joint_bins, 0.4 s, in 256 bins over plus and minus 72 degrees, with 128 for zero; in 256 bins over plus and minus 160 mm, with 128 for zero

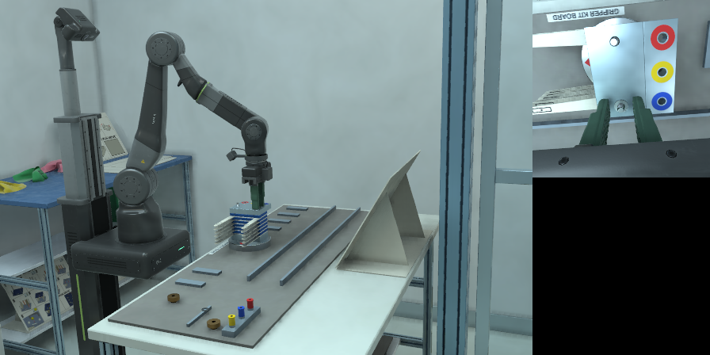R joints -19 24 101 0 55 19, 456 64 141, 0 0 -100, 1 100 0, 26. Torso joints 468. Base. Camera 1189 -1470 585, -41 89 -21, 91 41 -4

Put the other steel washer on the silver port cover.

137 122 123 128 139 130 52 128 128 128 128
